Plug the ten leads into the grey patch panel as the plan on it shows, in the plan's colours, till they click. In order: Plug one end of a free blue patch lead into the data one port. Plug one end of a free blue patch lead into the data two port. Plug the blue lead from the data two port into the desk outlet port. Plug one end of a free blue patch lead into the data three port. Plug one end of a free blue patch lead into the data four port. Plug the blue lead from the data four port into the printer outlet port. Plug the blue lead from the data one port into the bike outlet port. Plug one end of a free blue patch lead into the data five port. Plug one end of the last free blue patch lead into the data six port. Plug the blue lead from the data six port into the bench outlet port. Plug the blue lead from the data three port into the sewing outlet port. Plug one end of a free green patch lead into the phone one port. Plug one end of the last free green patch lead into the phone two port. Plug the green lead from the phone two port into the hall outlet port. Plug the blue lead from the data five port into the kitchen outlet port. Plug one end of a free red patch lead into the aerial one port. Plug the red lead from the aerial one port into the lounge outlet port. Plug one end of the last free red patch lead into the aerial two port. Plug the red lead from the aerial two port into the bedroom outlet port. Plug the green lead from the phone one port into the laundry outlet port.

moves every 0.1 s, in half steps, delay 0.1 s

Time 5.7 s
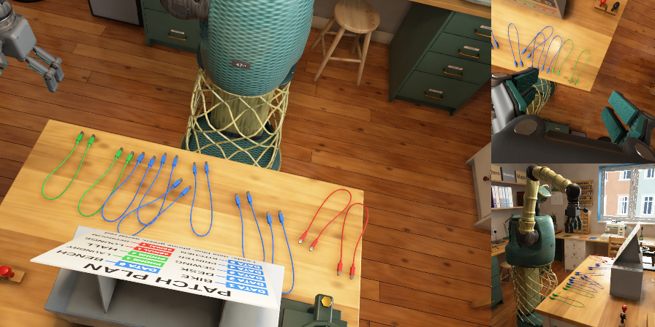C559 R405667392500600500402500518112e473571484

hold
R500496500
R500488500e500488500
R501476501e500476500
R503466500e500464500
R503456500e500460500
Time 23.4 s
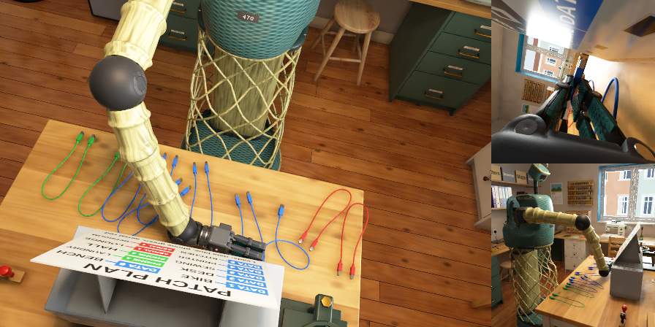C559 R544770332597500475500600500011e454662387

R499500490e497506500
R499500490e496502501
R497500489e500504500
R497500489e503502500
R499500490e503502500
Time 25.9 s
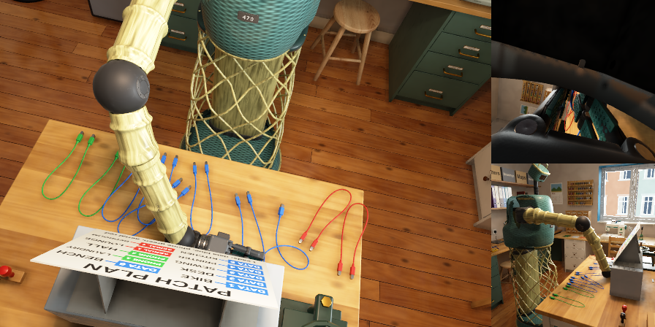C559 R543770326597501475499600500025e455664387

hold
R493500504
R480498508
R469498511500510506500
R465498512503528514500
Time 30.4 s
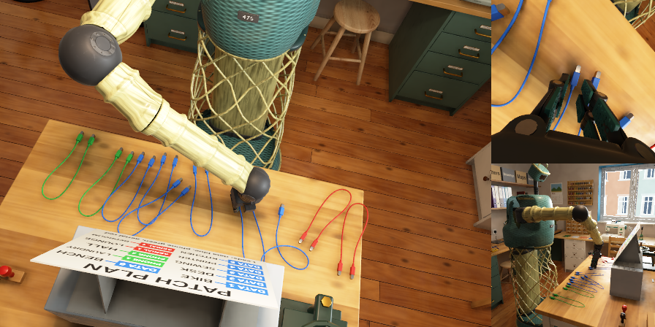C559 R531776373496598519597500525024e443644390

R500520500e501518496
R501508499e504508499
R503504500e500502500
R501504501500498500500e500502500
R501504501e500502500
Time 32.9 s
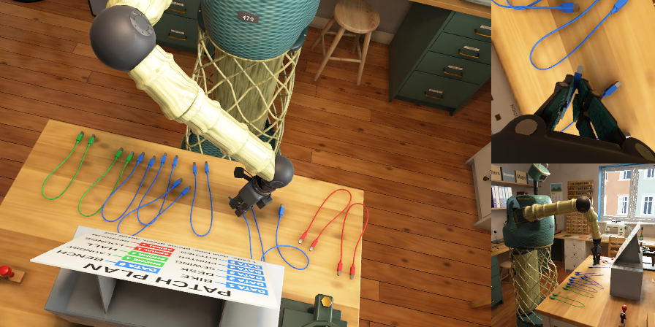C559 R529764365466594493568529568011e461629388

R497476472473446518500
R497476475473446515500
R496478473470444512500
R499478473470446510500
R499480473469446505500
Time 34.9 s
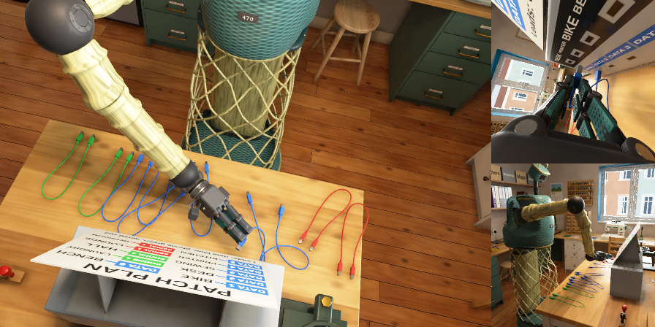C559 R529747339576519438483598509011e432630395

R508506503494470483500e496536496
R506508486493468482500e514542489
R506508475494468483500e521540487
R504508470496472484500
R503508472499482490500
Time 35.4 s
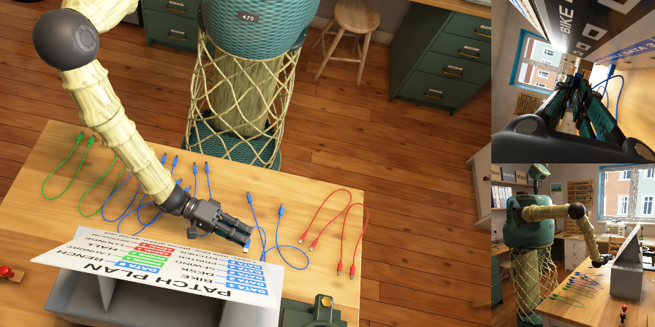C559 R531748336592504461496600501011e432639393

R503506475
R502504484
hold
hold
R501520504
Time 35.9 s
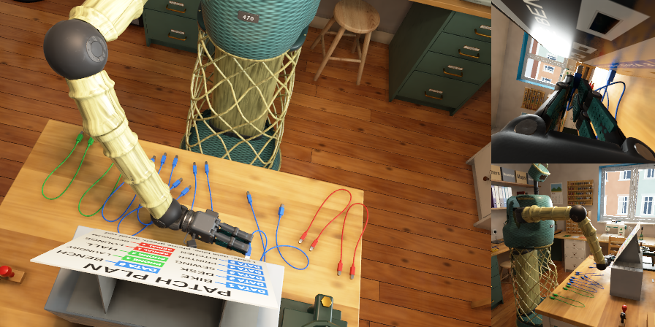C559 R531750332594500466500600500011e435644392

R501546507
R500570506
R500578500
R500568497e508564500
R499550493
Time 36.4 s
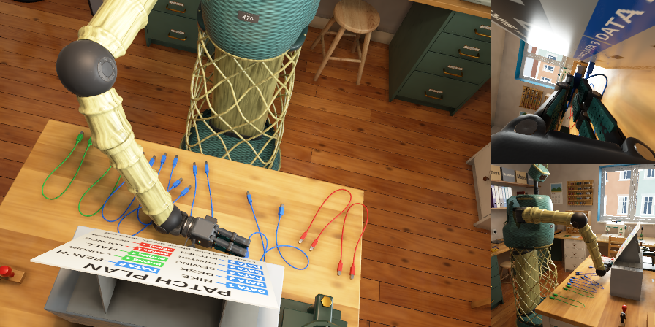C559 R531765333594500467500600500011e438655391

R499526490
R499508490500500500500
R499500490
R499500490
R499500490
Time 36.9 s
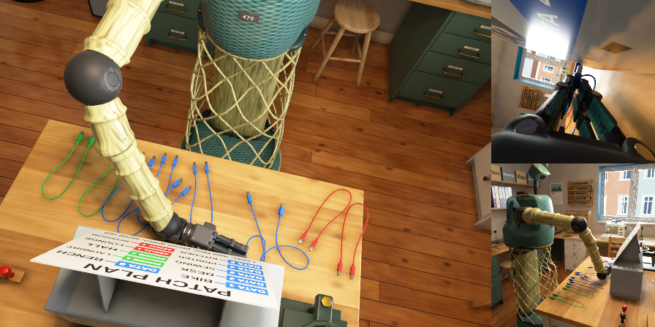C559 R531770330594500467500600500011e440663391

R500500489
R500500489
R500500489
hold
hold
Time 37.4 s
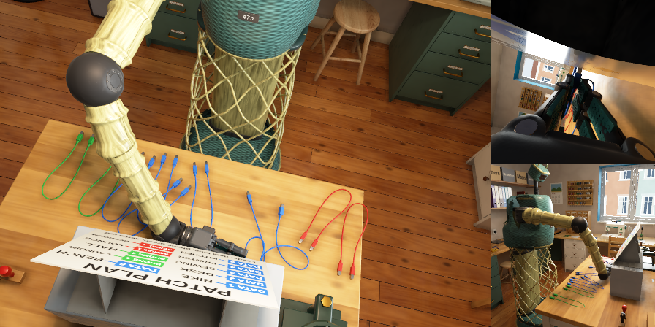C559 R530770327594500467500600500011e441663391

hold
R500498492
R499498484
R499498482
R499498479
hold
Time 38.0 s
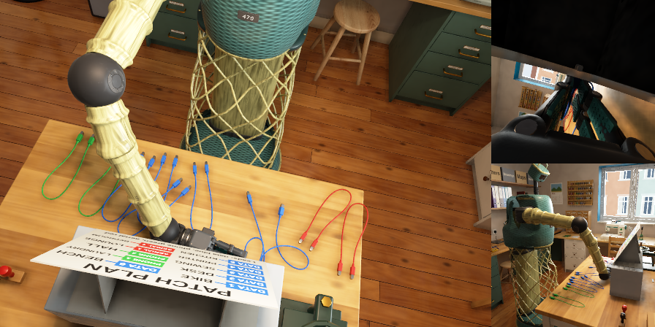C559 R530770326595500467500600500011e442664390

hold
R503498494
R503498500
R503498503
hold
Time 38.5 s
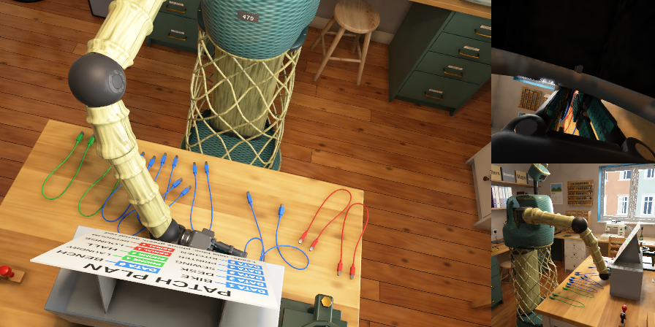C559 R530770325594500467500600500011e442664390

hold
R501498501500500500519
hold
hold
hold
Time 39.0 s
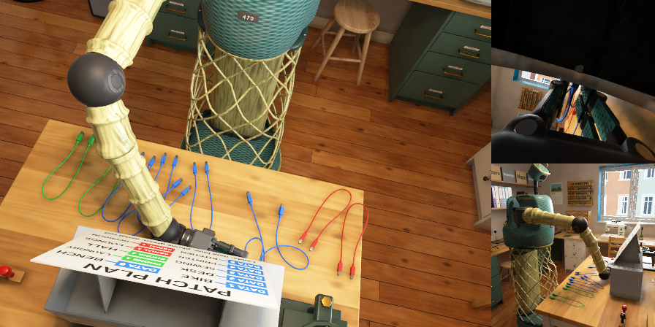C559 R530770326594500466500600500030e441663390

R493500504
R483500511
R470500515500508506500
R462498518503524514500
R459490518505540523500
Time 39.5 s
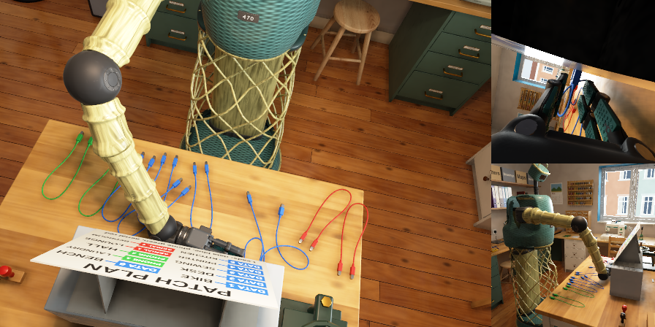C559 R527770328593502464498600500030e439661391

R462478521510550527500e423436525
R472468520513550527500
R484466515514544523500e467440515
R497466511515542521500
R504470513517542520500
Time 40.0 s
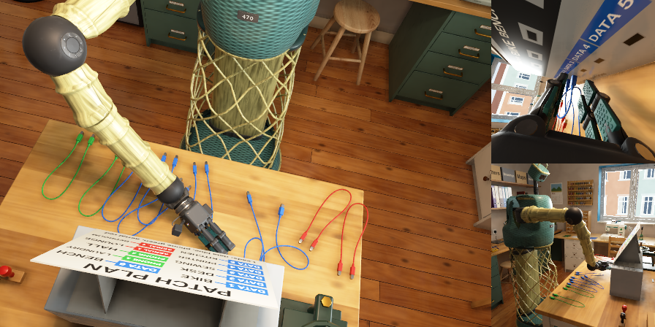C559 R518764332568524431480597514030e424645396

R510472516515544519500
R514480520518544519500
R515486524522546517500
R517492526524550516500
R518496530525552514500
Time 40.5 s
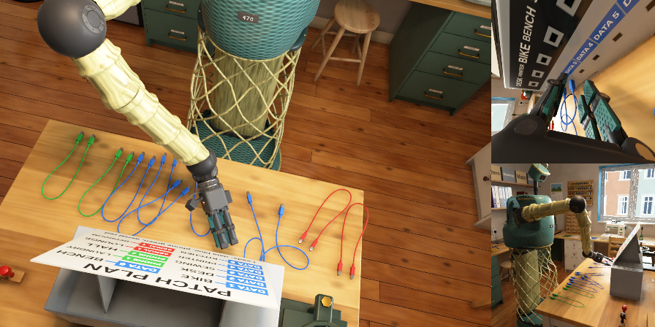C559 R520758338532547417475588540030e440628393

R518498533527554513500
R520500534528556509500
R521502533530556507514
R521500533531558503500
R522500534531558500500
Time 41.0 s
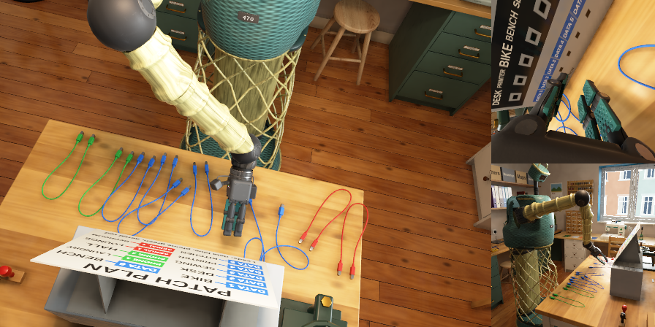C559 R524758347488569428494572569033e464619390

R524502536533556496500
R524502536533556493500
R524502536530558490500
R524502536527558487500
R525504537526558483500
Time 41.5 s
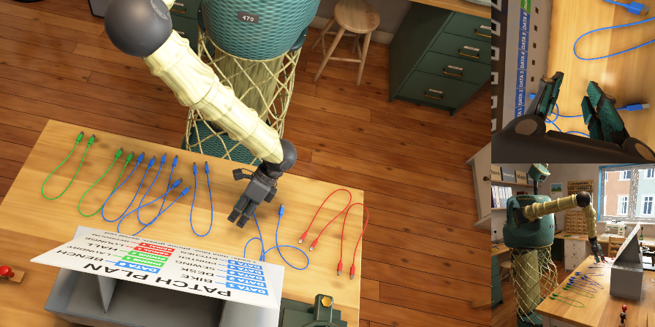C559 R531758359463588469542545579044e467623388

R525504537526556480500
R527506538523556478500
R528508540520556478500
R528514540519554476500
R528520537514552475500
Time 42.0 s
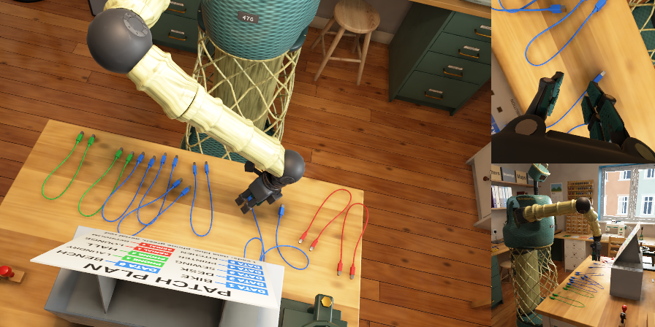C559 R537759369473596503579520557044e458632388

R520526526509546477500
R511534514507538482500
R506532506504522490500
R501526499501508496500
R501516499
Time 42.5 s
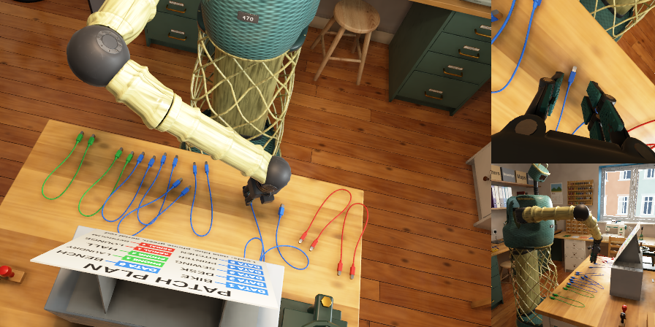C559 R542766376494598519596501526044e447644389

hold
hold
hold
R494522497500500500480
R489542497
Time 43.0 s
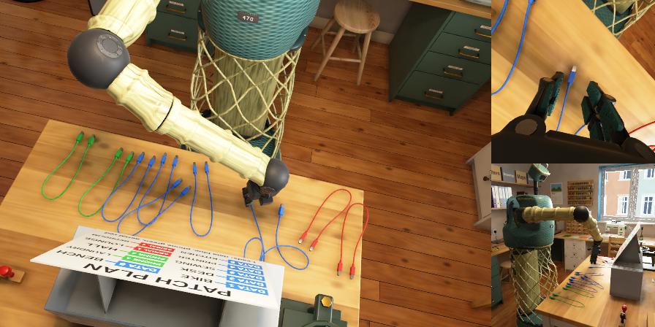C559 R542768376495598519597500525044e447645389

R490548499
R496542499
R500532500
R501520501
R501510501
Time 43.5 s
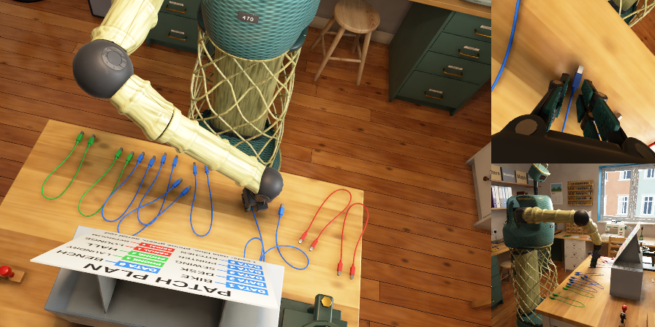C559 R540779375495598519597500525024e448652388

hold
hold
R500504500500500500490
R500504500500500500490
R500504500500500500490
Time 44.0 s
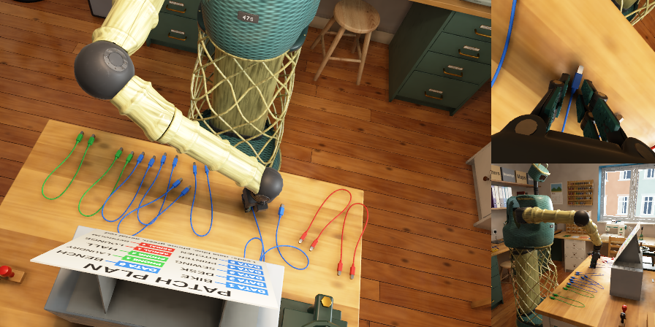C559 R541779375495598518597500525023e448653388

R501504501500500500485
hold
hold
R501496501
R501482501
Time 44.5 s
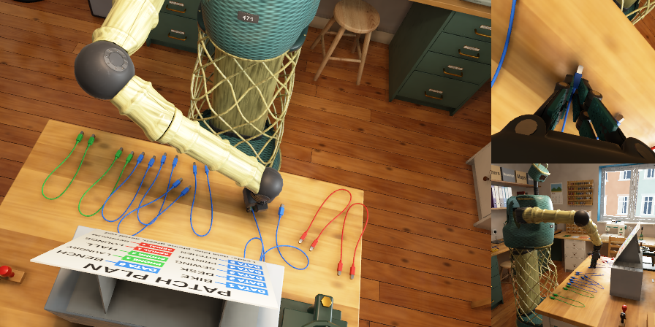C559 R540780375495598518597500525011e448653388

R500464494499494504500
R497452489497480511500
R497452480494464520500
R497458475488452525500
R497462469483446528500
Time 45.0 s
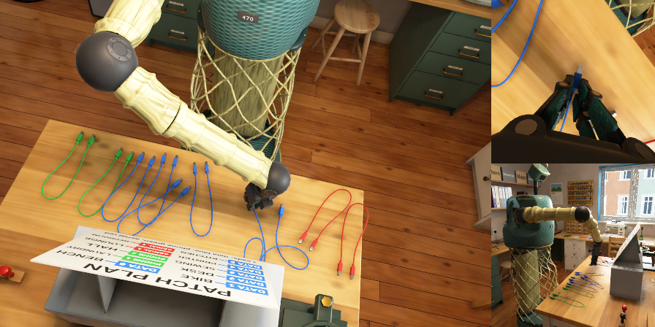C559 R540771373486598514592508539011e453644387

R495466469480442528500
R495468469479442527500
R495472469476444524500
R497474469472444520500e552446507
R497474469469442517500e542450509
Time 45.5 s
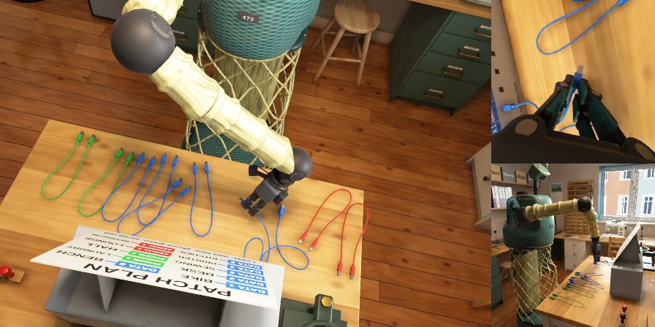C559 R539762365463591483556537574011e471628387

R497474469469442514500e540448512
R499476470469442511500e528454512
R500476469467442507500e517460511
R502476470466444503500
R500478472467444498500
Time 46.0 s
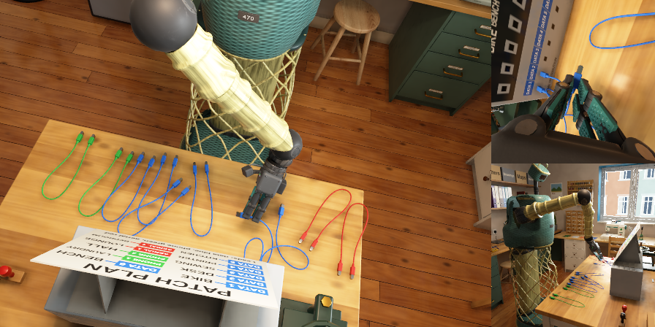C559 R538755356474576440509563577011e480616390

R500478472468442495500
R500480472466442491500
R502480470469444488500
R502482470472444486500
R500482472473446481500
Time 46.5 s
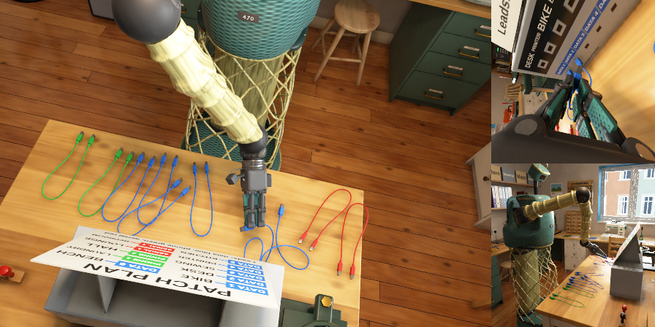C559 R539749348515554417478583550011e471614391

R500484472475446480500
R500486472478448480500
R500490472482450479500e400552509
R499492473483454477500e414554509
R500496477486458480500e432556508
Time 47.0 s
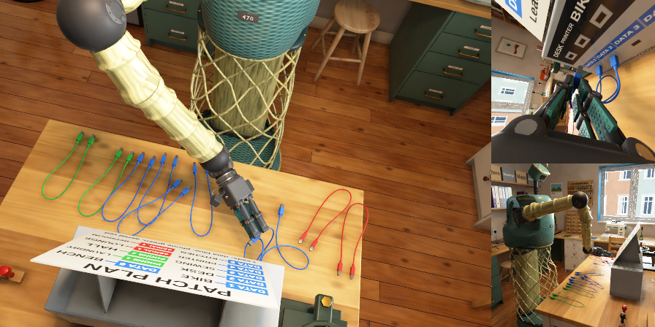C559 R540745340560530426476595520011e446623392

R504500490489464483500
R510502501492468483500
R511504497493468482500
R509508483493466482500
R506510472494468483500
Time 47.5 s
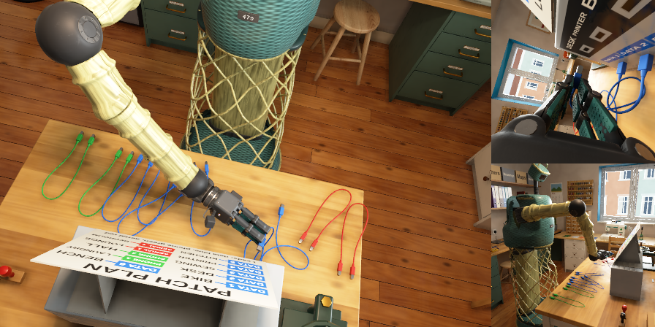C559 R542745338585511448489599504011e434636393

R506512469497472483500
R504508470499482490500
R504506476
R502502484
hold
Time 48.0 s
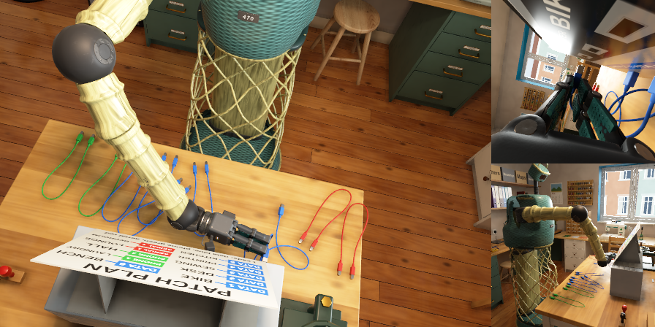C559 R543747330594500467500600500011e440645390

hold
hold
R497500494
R494500489
R496500487
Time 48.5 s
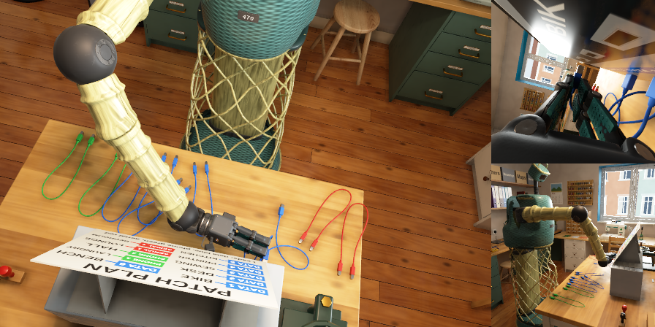C559 R543747329594500466500600500011e440645390

R499500487
R499500487
R499500490
R499500493
hold
